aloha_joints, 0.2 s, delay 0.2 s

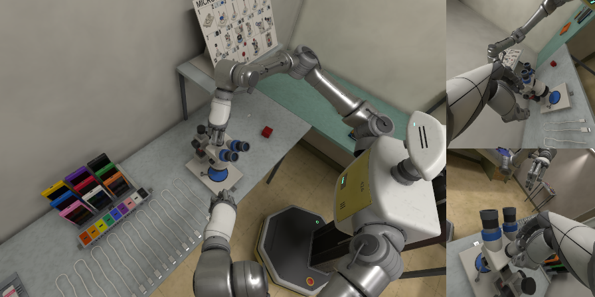R joints 99 45 -66 87 123 -70 -33, 643 2 315, 4 0 -100, -11 99 0, 41, tips 14 22 134, 26 79 135, 7 80 135, -11 44 71. L joints 37 61 12 117 117 -81 -40, 548 278 339, 37 -40 -84, 6 91 -41, 48, tips 13 -19 134, 25 -83 135, 7 -83 135, -11 -44 71. Torso joints 680. Base. Camera 501 491 995, 13 -54 -83, -94 -34 7
[0.648, 1.073, 0.218, 2.045, 2.040, -1.415, -0.689, 0.46, 0.013, -0.019, 0.134, 0.025, -0.083, 0.135, 0.007, -0.083, 0.135, -0.011, -0.044, 0.071, 1.728, 0.793, -1.160, 1.519, 2.142, -1.218, -0.581, 0.40, 0.014, 0.022, 0.134, 0.026, 0.079, 0.135, 0.007, 0.080, 0.135, -0.011, 0.044, 0.071, 0.680, 0.000, 0.000, 0.000]

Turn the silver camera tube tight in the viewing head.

[0.649, 1.074, 0.217, 2.048, 2.040, -1.413, -0.686, 0.46, 0.013, -0.018, 0.134, 0.025, -0.083, 0.135, 0.007, -0.082, 0.135, -0.011, -0.044, 0.071, 1.718, 0.608, -1.047, 1.184, 2.280, -1.636, -1.129, 0.20, 0.016, 0.034, 0.134, 0.026, 0.068, 0.135, 0.007, 0.067, 0.135, -0.011, 0.044, 0.071, 0.679, 0.000, 0.000, 0.000]
